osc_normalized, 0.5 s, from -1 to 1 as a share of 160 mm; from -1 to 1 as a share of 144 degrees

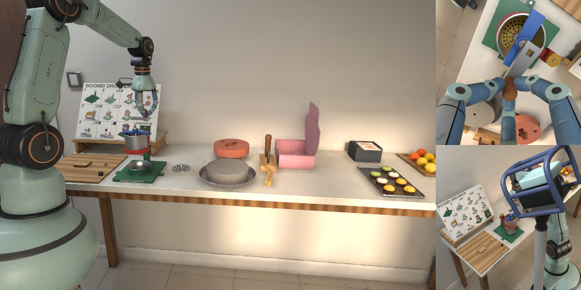R 447 -64 274, 0 1 -100, 99 16 0, 11, tips 0 -13 145, 13 8 146, -10 6 145. Base. Camera -555 -659 525, 91 26 -33, 28 -96 0

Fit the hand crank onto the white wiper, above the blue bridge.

[0.000, 0.001, -0.039, 0.000, -0.002, 0.000, 1.00, 0.003, -0.040, 0.034, 0.047, 0.025, 0.053, -0.046, 0.028, 0.053, 0.000, 0.000, 0.000]
